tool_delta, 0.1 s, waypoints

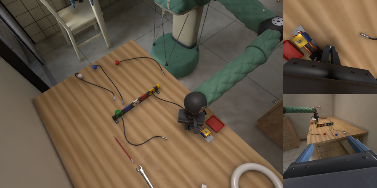R -457 694 1116, 35 16 -92, -91 -18 -38, 110. L 144 862 301, -3 99 -14, -98 0 20, 8. Camera 1642, -9 86 50, 100 10 0

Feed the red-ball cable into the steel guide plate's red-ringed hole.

R500500499500500500500 L501502456500499502492
